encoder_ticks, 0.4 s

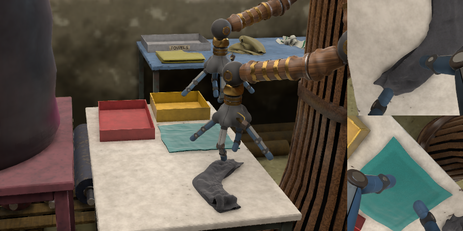R joints -38 -43 23 114 16 -74 -73, 246 -328 161, 0 0 -100, 2 100 0, 49, tips 0 -35 179, 146 0 157, 0 34 178, -146 0 157. L joints -74 -21 23 94 8 -75 -81, 313 65 89, 0 0 -100, 66 75 0, 70, tips 0 45 179, 146 0 158, 0 -44 179, -146 0 157. Torso joints 774. Base. Camera 815 1563 808, -18 -92 -35, -98 19 1
1620,1562,2308,3342,2229,1206,1218,49,0,-35,179,146,0,157,0,34,178,-146,0,157,1204,1813,2306,3116,2139,1199,1127,70,0,45,179,146,0,158,0,-44,179,-146,0,157,774,0,0,2048

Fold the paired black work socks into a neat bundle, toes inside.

1620,1561,2309,3343,2229,1205,1218,50,0,-35,179,147,0,157,0,35,179,-146,0,158,1132,1858,2285,3072,2118,1205,1047,71,0,45,179,147,0,157,0,-45,179,-146,0,157,773,0,0,2048
